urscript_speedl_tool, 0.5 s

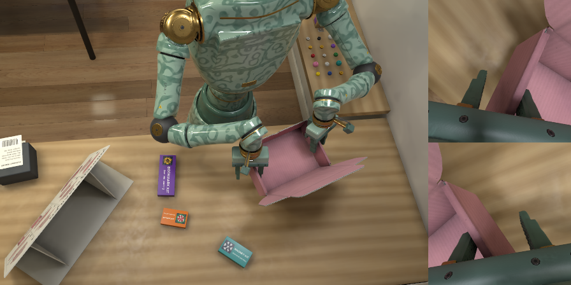R 187 1119 406, 9 95 -29, -100 10 1, 59. L 430 1115 520, 15 96 -25, -73 -7 -68, 39. Base. Camera 1243, 6 91 42, 100 -7 0

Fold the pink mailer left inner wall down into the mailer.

speedl(in_tool([0.003, 0.031, 0.083, 0.08, 0.30, 0.08]), a=5) # right
rq_move(120) # right
speedl(in_tool([0.001, 0.034, 0.096, -0.15, 0.28, 0.06]), a=5) # left
rq_move(167) # left
set_base([0.000, 0.000, 0.000])
